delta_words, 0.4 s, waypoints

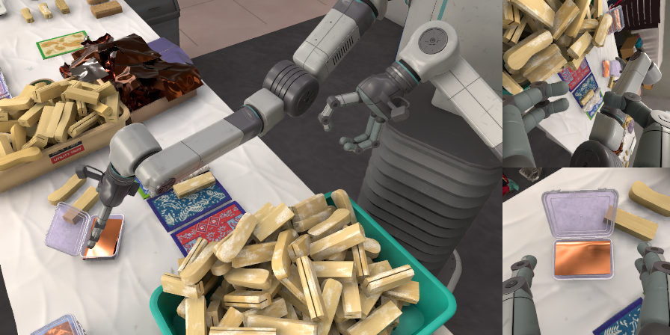R -340 747 566, -52 86 -3, -6 0 100, 126, tips 0 -76 145, 12 74 147, -12 74 146. L 162 534 587, -69 68 -27, -71 -71 4, 40, tips 0 29 130, 12 -28 131, -12 -28 131. Camera 1641, 0 72 69, 100 -1 0

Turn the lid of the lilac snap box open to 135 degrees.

R right 82 up 70 away 31 tipaway 0t500500500i500500500m500500500 L right 1 tipaway 0 close 1t500501500i500500500m500499500
